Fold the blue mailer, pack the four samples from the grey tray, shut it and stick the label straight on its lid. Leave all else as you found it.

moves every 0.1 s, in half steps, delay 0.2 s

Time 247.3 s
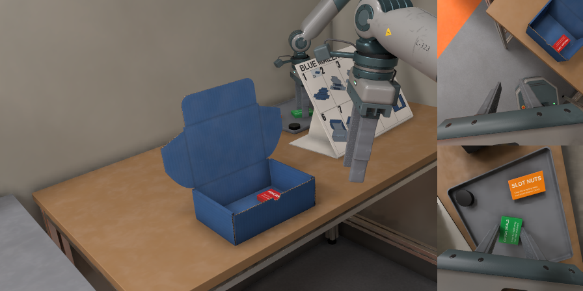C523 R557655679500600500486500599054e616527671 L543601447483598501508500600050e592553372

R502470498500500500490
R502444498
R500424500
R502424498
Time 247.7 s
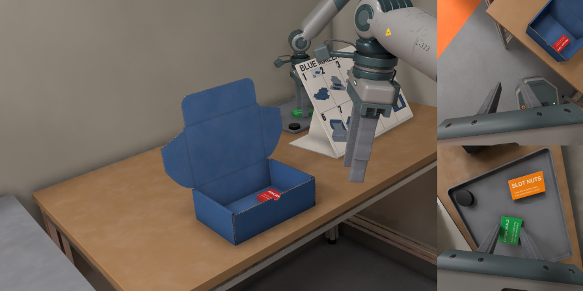C523 R557653679500600500486500599053e618524672 L543601447483598501508500600050e592553372

R502444498
R504470497500500500500
hold
hold
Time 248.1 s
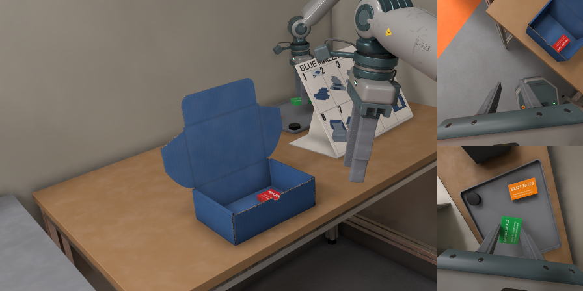C523 R557642680500600500486500599053e621518674 L543601447483598501508500600050e592553372

hold
R491444481500504500500
R480394460500508500500
R462362431500514500500
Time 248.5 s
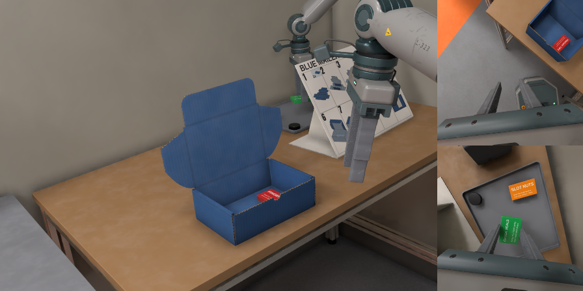C523 R557641679500600500486500599053e621518674 L543601447483598501508500600050e592553372

R454370404500518500500e493460507
R443384385500522500500
R436392378500524500500
R433396376498526498500
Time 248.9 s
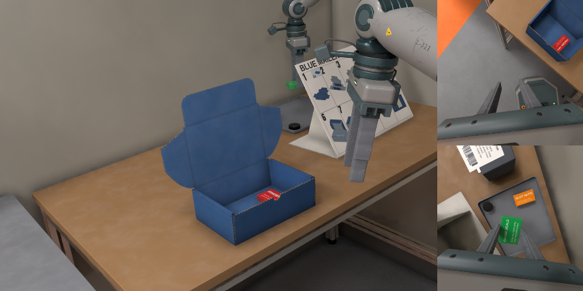C523 R550620668500600501495499600053e623509677 L543601447483598501508500600050e592553372

R435396376498526498500
R437394376498524498500
R437394376500524500500
R437396376500524500500e405510471
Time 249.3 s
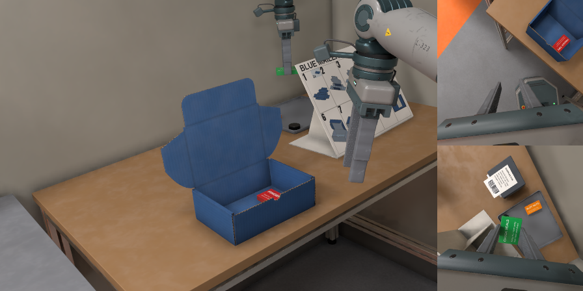C523 R540604649500600500508500600053e616509675 L543601447483598501508500600050e592553372

R441400373500524500500
R450412364498524500500
R462428352498524500500
R480452339500524500500
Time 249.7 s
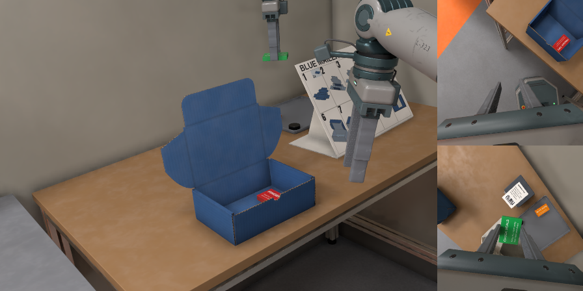C523 R528584625500600501525500597053e597512670 L543601447483598501508500600050e592553372

R496472333500524500500
R507486329500524500500e392532423
R511494329498526500500e392532413
R513496328498526498500
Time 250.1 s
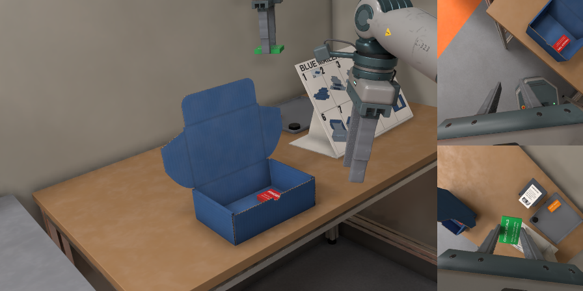C523 R524576598500600501539500592053e578517659 L543601447483598501508500600050e592553372

R513496328498524498500
R513496326498524500500e390508381
R511498329500524500500e395502374
R503504330500524500500e398484367
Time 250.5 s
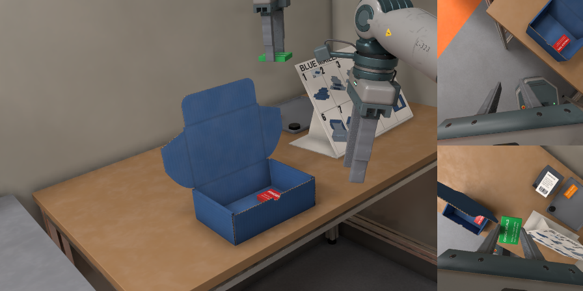C523 R525576568500600500552499585053e560522641 L543601447483598501508500600050e592553372

R492520337498524500500e414496367
R462548362498526502500e435510376
R433578390498526502500
R409602420498526500500
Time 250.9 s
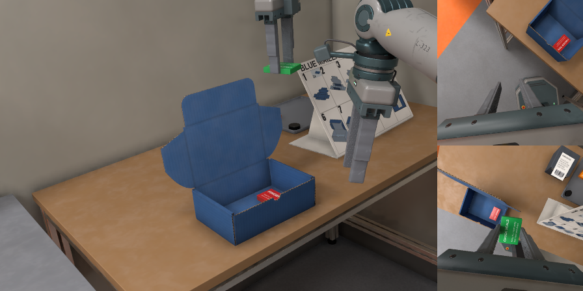C523 R525578539501600501564499577053e543521618 L543601447483598501508500600050e592553372

R398616438496524503500
R391620449498524502500
R390622453499524504500
R392622453499518504500
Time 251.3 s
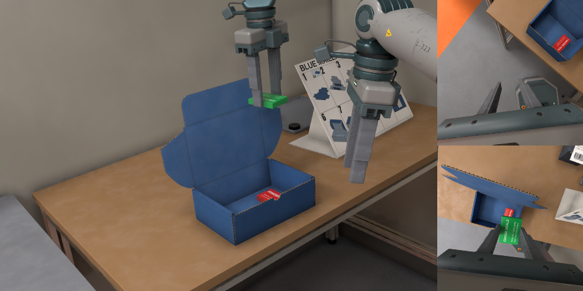C523 R509595524502600501575498566053e540530601 L543601447483598501508500600050e592553372

R399628456499512504500
R414638464
R434650475
R460662488
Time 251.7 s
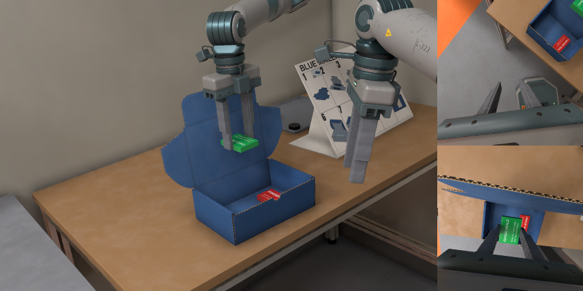C523 R491617515502600500581498558053e540538580 L543601446483598501508500600050e592553372

R480660499
R495626505
R499584508501500504500
R501550508
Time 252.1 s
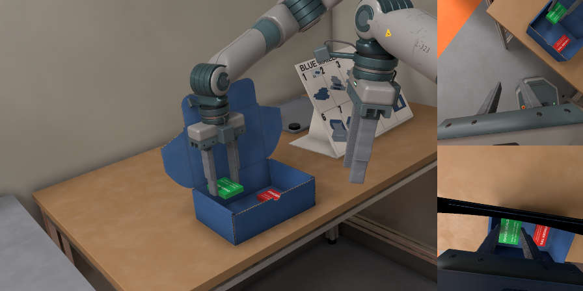C523 R484640512502600500582499558053e543545565 L543601446483598501508500600050e592553372

R503538508
R505524505
hold
R503500504
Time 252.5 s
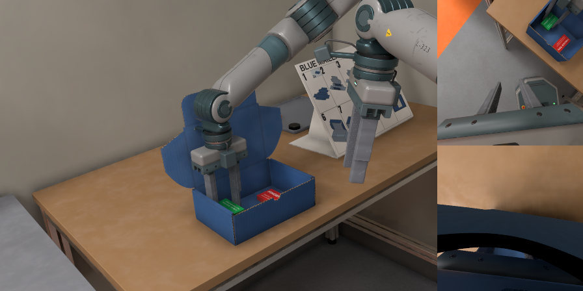C523 R483654512501600500582500558053e548550555 L543601447483598501508500600050e592553372

hold
hold
R505498503500500500514
R505498503500500500510
hold
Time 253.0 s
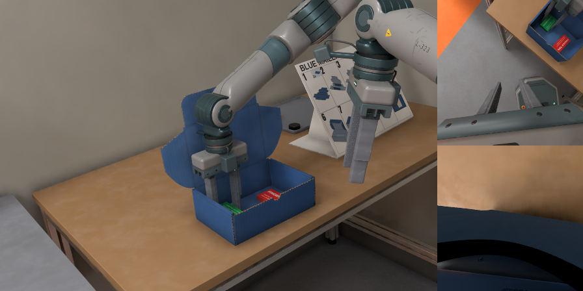C523 R483655512500600500582500558053e548550554 L543601447483598501508500600050e592553372

R504496501
R502488502
R502454502
R502414502e474472572
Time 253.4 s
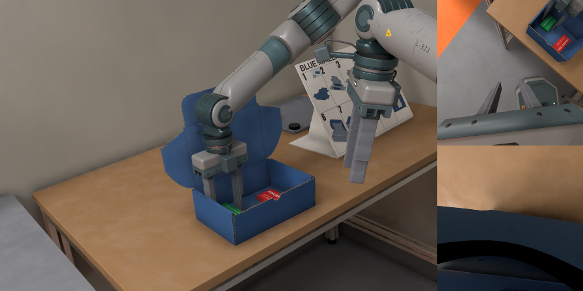C523 R483655512500600500582499558063e548550554 L543601447483598501508500600050e592553372

R505380505e465460592
R511358508e465448592
R520344515e467444592
R534338523e473442595
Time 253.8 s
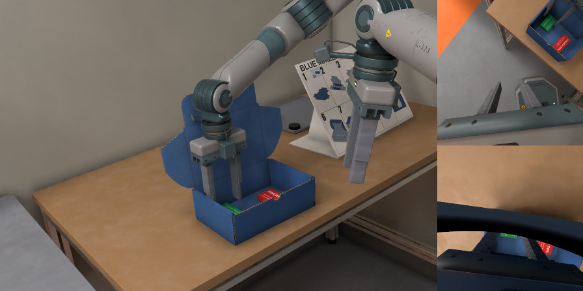C523 R483643512500600500582500558063e544546565 L543601446483598501508500600050e592553372

R548342535500502498500e480444598
R561348544e488446599
R568352551e492446594
R573354554e495444590
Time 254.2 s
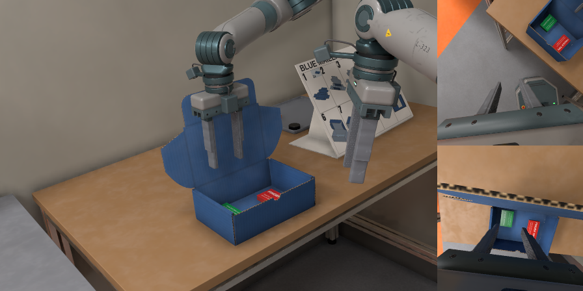C523 R487617515499600500582501558063e539537583 L543601446483598501508500600050e592553372

R571356560500502498500
R569362569
R559372586501502496506
R545390611501502496500e521438602
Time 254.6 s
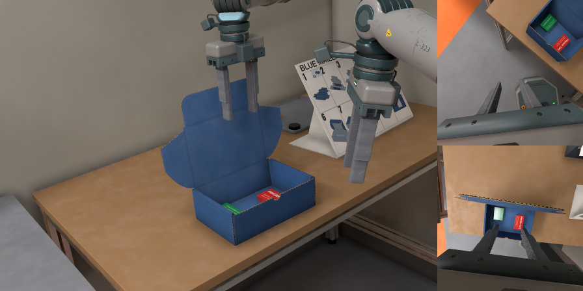C523 R500589525498600500582502557063e539526604 L543601447483598501508500600050e592553372

R532408635e532420621
R522428652e547424631
R519450659
R518482661500502498500
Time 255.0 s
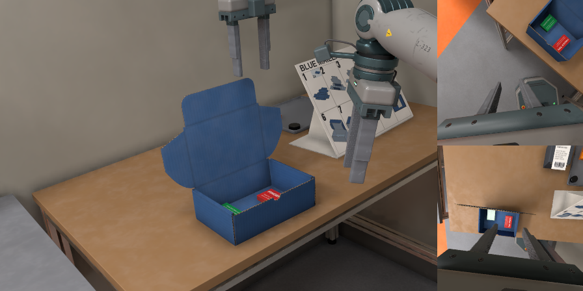C523 R507571544499600500583501556069e545514624 L543601446483598501508500600050e592553372

R520516661
R521550657500504498504
R522568650502502498503
R521580644e593514581
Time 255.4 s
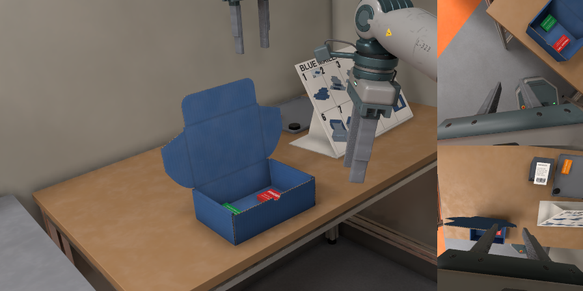C523 R510569571499600500583501555069e560512644 L543601447483598501508500600050e592553372

R521582642502502500500
R521582642
R523582642500502500503
R523582642
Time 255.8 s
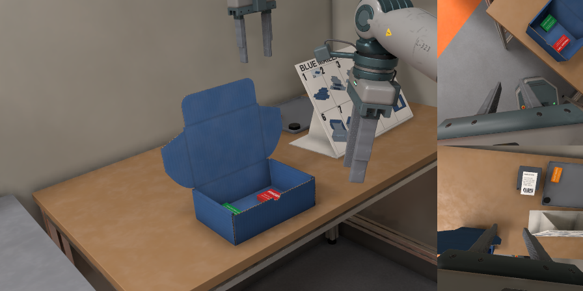C523 R513581593500600500584500554072e572514655 L543601447483598501508500600050e592553372

R521582642500502502500
R521582641
R521582641e559502528
R521582641502502502500
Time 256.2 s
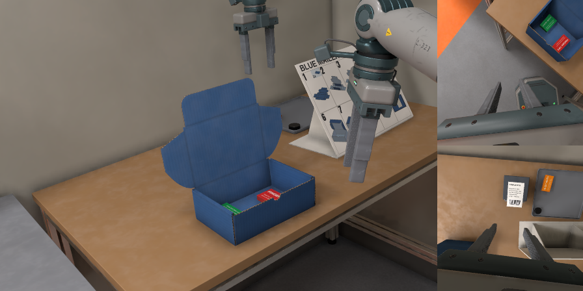C523 R517597621500600499585500553075e591516666 L543601447483598501508500600050e592553372

R521582642502502500506
R521582642
R523582640500502502500
R521582641500502502497
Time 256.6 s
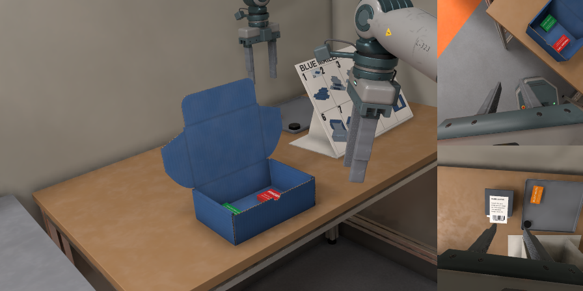C523 R521612646501600500585500553081e598517669 L543601447483598501508500600050e592553372

R522586636
R519598627
R517594601e474546474
R509564559
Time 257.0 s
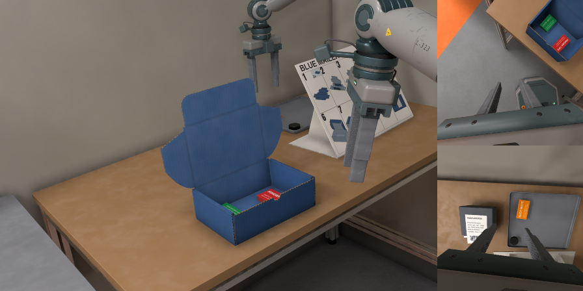C523 R524627670501600499585500552078e600523668 L543601447483598501508500600050e592553372

hold
hold
R501496496
hold
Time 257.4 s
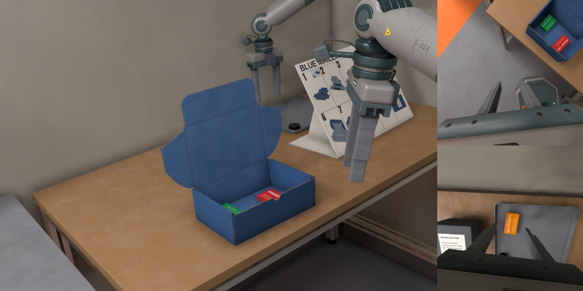C523 R526638681500600499586500552078e598527665 L543601447483598501508500600050e592553372

hold
R504532499502500500487
R506564499
R508576499
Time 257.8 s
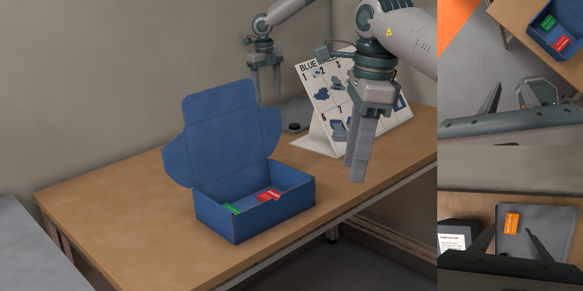C523 R526638681500600500586500552077e597527665 L543601447483598501508500600050e592553372

R506564499
R502550500500500502500
R504544497
R502528500
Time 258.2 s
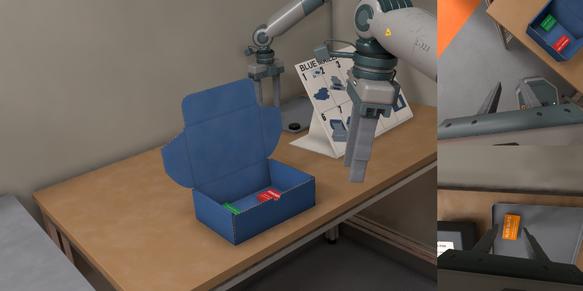C523 R526648681501600500586500552065e594534661 L543601447483598501508500600050e592553372

R502514498
hold
hold
hold
